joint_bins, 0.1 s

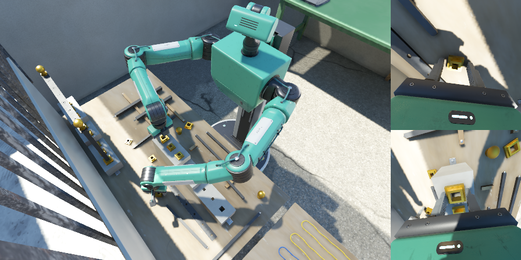R joints 97 25 -92 99 -84 89 -16, 565 -50 161, 0 0 -100, -100 1 0, 41. L joints 89 15 -106 60 -83 76 -91, 738 104 15, 0 0 -100, 71 -71 -1, 52. Torso joints 590. Base. Camera 805 517 1121, -34 -43 -84, -76 65 -3

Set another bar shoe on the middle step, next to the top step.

128 128 128 128 128 128 128 72 128 128 128 129 128 128 129 27 128 128 128 128
